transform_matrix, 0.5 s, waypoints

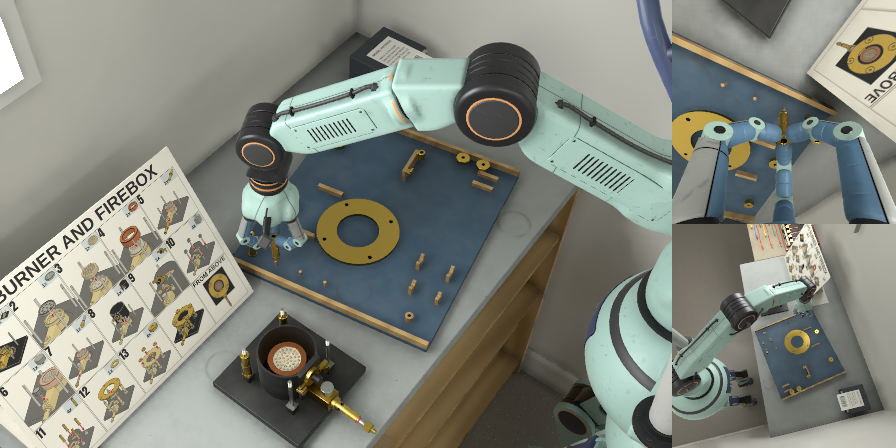R 581 267 77, 1 0 -100, 100 9 1, 7, tips 0 -12 132, 10 5 132, -10 6 131. Base. Camera -48 901 1229, 39 -49 -78, -79 -61 0
matrix: -0.093 0.996 0.010 0.581 0.996 0.093 -0.005 0.267 -0.006 0.010 -1.000 0.077; gripper: 0.007; thumb: 0.000 -0.012 0.132; index: 0.010 0.005 0.132; middle: -0.010 0.006 0.131
base: 0.000 0.000 0.000

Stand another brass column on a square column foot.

matrix: -0.252 0.968 0.010 0.561 0.968 0.252 -0.004 0.288 -0.006 0.008 -1.000 0.167; gripper: 0.000; thumb: 0.000 -0.007 0.128; index: 0.002 0.001 0.127; middle: -0.003 0.001 0.126
base: -0.001 0.000 0.000
